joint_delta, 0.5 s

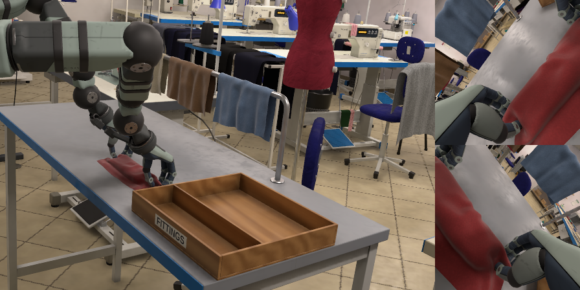R joints 99 28 51 104 40 34 -25, 525 -131 831, 0 1 -100, 100 6 0, 13, tips 13 30 102, 17 54 104, 3 56 104, -11 54 102. L joints 107 8 38 99 34 27 -8, 532 71 832, 0 0 -100, -100 8 0, 18, tips 13 -26 104, 18 -55 105, 3 -57 105, -10 -55 102. Torso joints 748. Base. Camera -175 -1245 1354, 59 75 -30, 80 -60 9

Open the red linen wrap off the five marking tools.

R497499498500498503500498t499500501i500499500m500497500r500497500 L497499498499499503500494t501497500i500503499m500503499r500506500 B500500500
